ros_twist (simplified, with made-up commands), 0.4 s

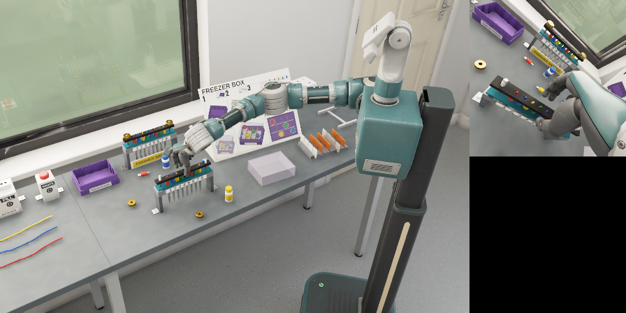R 677 66 146, 2 -3 -100, 72 -70 3, 40, tips 15 19 124, 24 74 126, 6 74 126, -10 39 65, -22 39 59. Base. Camera 221 1261 1163, 18 -78 -61, -97 -23 1

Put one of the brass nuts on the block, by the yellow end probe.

twist: {linear: {x: -0.001, y: -0.001, z: 0.076}, angular: {x: 0.12, y: -0.34, z: 0.06}}
gripper: {position: 0.040}
thumb: {thumb_x: 0.000, thumb_y: 0.000, thumb_z: 0.000}
index: {index_x: 0.000, index_y: 0.000, index_z: 0.000}
middle: {middle_x: 0.000, middle_y: 0.000, middle_z: 0.000}
ring: {ring_x: 0.000, ring_y: 0.003, ring_z: 0.004}
little: {little_x: 0.000, little_y: 0.000, little_z: 0.000}
cmd_vel: {linear: {x: 0.000, y: 0.000}, angular: {z: 0.000}}
